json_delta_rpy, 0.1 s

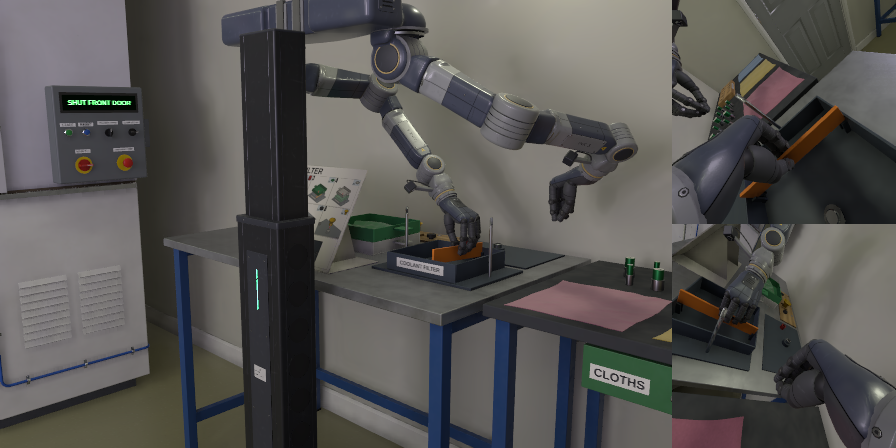R 422 -434 1022, 5 17 -98, 34 93 18, 0, tips 14 43 123, 22 52 126, 4 50 125, -12 51 122, -28 53 110. L 311 -223 925, -2 -8 -100, 15 99 -9, 0, tips 16 -39 124, 22 -54 125, 6 -53 125, -12 -51 121, -27 -52 108. Base. Camera -994 -1153 1270, 67 72 -17, 73 -68 -1

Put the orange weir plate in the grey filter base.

{"left": {"position": {"x": 0.1, "y": 0.0, "z": -0.8}}}
